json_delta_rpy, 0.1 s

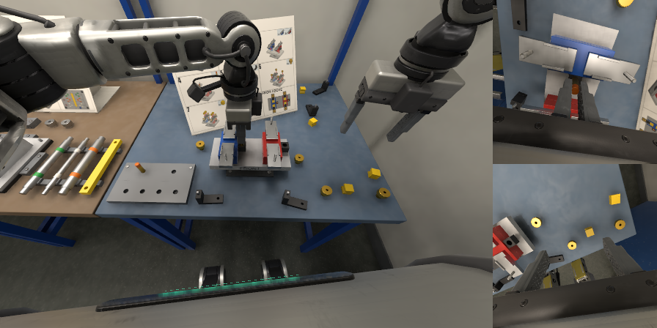R 345 -285 186, 0 0 -100, -36 -93 0, 82. L 421 -26 118, 0 0 -100, 99 -13 0, 11. Base. Head -6 54. Camera 112 -7 428, 58 -6 -81, -10 -100 0

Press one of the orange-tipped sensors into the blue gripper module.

{"left": {"position": {"x": -0.1, "y": 0.0, "z": -2.7}, "grip": 0.00}}
